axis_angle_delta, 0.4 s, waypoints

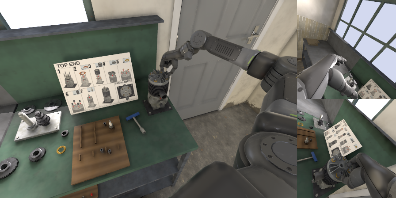R 510 -458 1057, 10 6 -99, 86 49 12, 9, tips 15 30 124, 15 64 125, 6 44 74, -10 40 66, -21 39 59. L 282 350 1432, 71 -55 -44, -63 -78 -3, 96, tips 15 12 123, 21 -106 124, 4 -106 125, -13 -107 122, -28 -104 102. Base. Head -34 45. Camera 58 -46 1474, 58 -39 -71, -55 -83 0

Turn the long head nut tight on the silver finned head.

right position: -2.6 1.1 -0.3; rotation: -0.89 -0.28 -0.35 0.2; gripper: 0.9; thumb: 0.1 0.0 0.0; index: -0.1 -0.1 -0.1; middle: 0.0 0.0 0.0; ring: 0.0 0.0 0.0; little: 0.0 0.0 0.0
left position: -0.2 0.0 0.0; rotation: -0.79 -0.55 0.26 0.1
base: 0.0 0.0 0.0
head: 0.1 0.0
